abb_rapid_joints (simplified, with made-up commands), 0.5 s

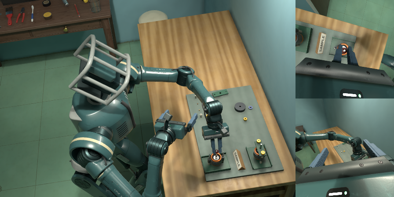R joints 60 28 -14 123 -86 78 -11, 385 -49 432, 22 94 -25, 96 -17 21, 110. L joints 71 23 -66 88 -103 79 -10, 527 10 133, 15 -41 -90, -93 -36 1, 16. Torso joints 359. Base. Camera 596 -992 1635, -22 63 -75, 97 23 -10
T_ROB_R: MoveAbsJ [60.2,28.5,-14.3,123.2,-85.9,78.1,-10.7], v10, fine, tool0;
T_ROB_R: g_MoveTo 110.0;
T_ROB_L: MoveAbsJ [71.3,23.4,-66.1,88.2,-103.1,79.4,-9.9], v10, fine, tool0;
T_ROB_L: g_MoveTo 16.4;
Set_torso [359.4];
Set_base [0.0,0.0,0.0];

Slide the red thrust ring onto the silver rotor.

T_ROB_L: MoveAbsJ [71.1,23.4,-66.3,88.1,-103.4,79.1,-10.0], v10, fine, tool0;
T_ROB_L: g_MoveTo 12.6;
Set_base [0.3,-0.2,0.0];
